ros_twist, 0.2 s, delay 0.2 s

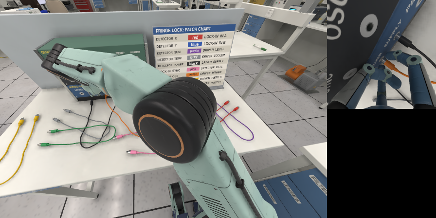R 569 421 925, 57 -1 -82, -82 1 -57, 30, tips 0 28 99, 19 8 144, -17 10 143. Base. Head -9 49. Camera 96 198 1276, 65 -10 -75, -15 -99 0

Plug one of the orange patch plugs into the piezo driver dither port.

twist: {linear: {x: 0.000, y: 0.000, z: 0.000}, angular: {x: 0.00, y: 0.00, z: 0.00}}
gripper: {position: 0.022}
thumb: {thumb_x: 0.000, thumb_y: -0.008, thumb_z: -0.002}
index: {index_x: 0.000, index_y: 0.000, index_z: 0.000}
middle: {middle_x: 0.000, middle_y: 0.000, middle_z: 0.000}
cmd_vel: {linear: {x: 0.000, y: 0.000}, angular: {z: 0.00}}
head: {pan: 0.00, tilt: 0.00}
